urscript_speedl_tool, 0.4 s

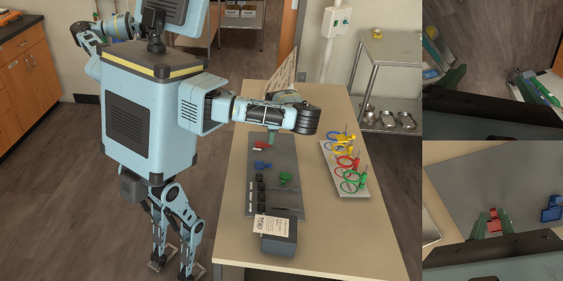R 265 948 1254, 0 100 -2, -11 -2 -99, 29. L -337 746 1685, -12 97 20, -80 -21 55, 110. Base. Camera 992, -1 60 80, 100 1 0

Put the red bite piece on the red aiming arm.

speedl(in_tool([0.000, -0.001, 0.041, 0.01, 0.00, 0.00]), a=5) # right
rq_move(188) # right
speedl(in_tool([0.000, 0.000, 0.000, 0.00, 0.00, 0.00]), a=5) # left
rq_move(0) # left
set_base([0.000, 0.000, 0.000])
